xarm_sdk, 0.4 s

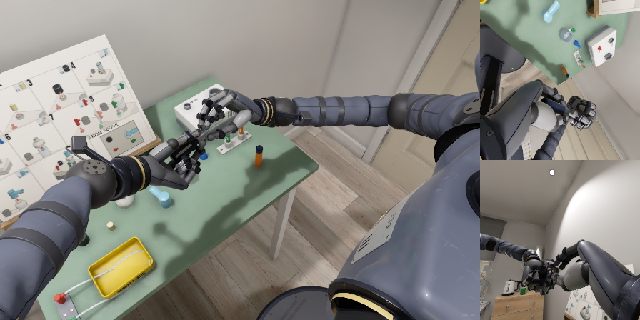R 479 5 307, -2 99 -11, 46 11 88, 14, tips 15 32 124, 24 61 125, 6 61 125, -10 40 66, -21 39 60. L 479 40 304, -2 -99 12, 3 12 99, 12, tips 15 -32 124, 24 -60 125, 6 -58 125, -10 -43 56, -22 -42 51. Base. Camera 136 288 786, 41 -45 -80, -73 -68 1
right.set_servo_cartesian([478.9, 5.1, 306.8, 97.2, -27.3, 177.7])
right.set_gripper_position(124)
right.move_thumb(15.4, 32.4, 124.4)
right.move_index(23.8, 61.3, 125.3)
right.move_middle(6.0, 61.4, 125.3)
right.move_ring(-9.9, 40.3, 66.3)
right.move_little(-21.2, 39.2, 59.6)
left.set_servo_cartesian([479.5, 40.5, 304.1, 82.9, 1.3, -1.2])
left.set_gripper_position(106)
left.move_thumb(15.2, -32.0, 124.4)
left.move_index(23.6, -59.9, 125.4)
left.move_middle(6.4, -58.0, 124.8)
left.move_ring(-10.4, -43.4, 55.6)
left.move_little(-22.0, -41.7, 51.0)
base.move(0.0, 0.0, 0.0)

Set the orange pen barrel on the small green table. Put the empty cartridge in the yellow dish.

right.set_servo_cartesian([478.8, 4.9, 307.0, 97.2, -27.1, 177.9])
right.set_gripper_position(12)
right.move_thumb(15.5, 38.6, 124.4)
right.move_index(23.9, 53.3, 125.4)
right.move_middle(6.0, 56.2, 124.9)
right.move_ring(-10.0, 39.9, 66.2)
right.move_little(-20.5, 38.8, 59.7)
left.set_servo_cartesian([479.3, 40.4, 304.3, 83.0, 1.3, -1.2])
left.set_gripper_position(1)
left.move_thumb(15.0, -46.7, 119.6)
left.move_index(21.8, -52.0, 122.4)
left.move_middle(6.1, -48.6, 120.6)
left.move_ring(-10.6, -43.7, 55.3)
left.move_little(-21.5, -41.5, 51.2)
